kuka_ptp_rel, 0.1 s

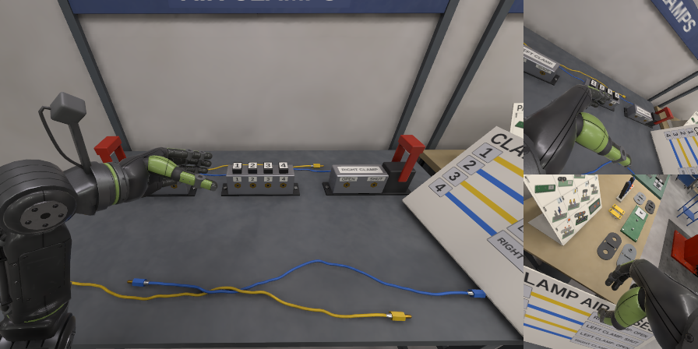R joints -32 126 24 48 101 -84 68, 461 -655 312, 10 20 -97, 5 -98 -20, 41, tips 15 19 124, 24 75 125, 6 75 126, -10 40 66, -21 39 59. L joints 38 27 -5 137 54 -90 99, 438 95 291, 20 -93 -32, -94 -27 19, 96, tips 15 12 123, 21 -106 124, 4 -106 125, -13 -107 122, -28 -104 102. Torso joints 369. Base. Head 0 37. Camera 109 -2 532, 79 0 -61, 0 -100 0

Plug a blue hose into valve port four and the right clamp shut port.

R: GRIP(41.6)
